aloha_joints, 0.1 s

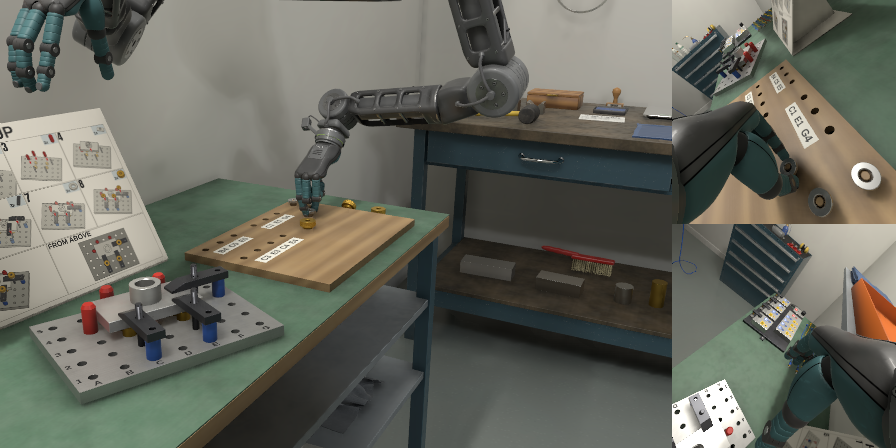R joints 47 7 -38 89 12 -93 37, 634 -48 370, 0 0 -100, 100 0 0, 96, tips 15 -12 123, 21 106 124, 4 106 125, -13 107 122. L joints -13 25 -95 105 -52 -85 96, 28 -7 33, 1 0 -100, -100 9 -1, 12, tips 15 -27 124, 15 -63 126, 6 -44 74, -10 -40 66. Torso joints 553. Base. Camera 1303 565 471, -88 -35 -32, -38 93 1
[-0.221, 0.435, -1.651, 1.841, -0.911, -1.476, 1.673, 0.12, 0.015, -0.027, 0.124, 0.015, -0.063, 0.126, 0.006, -0.044, 0.074, -0.010, -0.040, 0.066, 0.825, 0.126, -0.656, 1.554, 0.209, -1.620, 0.648, 1.00, 0.015, -0.012, 0.123, 0.021, 0.106, 0.124, 0.004, 0.106, 0.125, -0.013, 0.107, 0.122, 0.553, 0.000, 0.000, 0.000]

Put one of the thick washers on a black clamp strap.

[-0.221, 0.435, -1.651, 1.842, -0.911, -1.477, 1.672, 0.00, 0.016, -0.038, 0.121, 0.016, -0.053, 0.122, 0.006, -0.044, 0.071, -0.010, -0.040, 0.064, 0.825, 0.126, -0.656, 1.554, 0.209, -1.620, 0.648, 1.00, 0.015, -0.012, 0.123, 0.021, 0.106, 0.124, 0.004, 0.106, 0.125, -0.013, 0.107, 0.122, 0.553, 0.000, 0.000, 0.000]
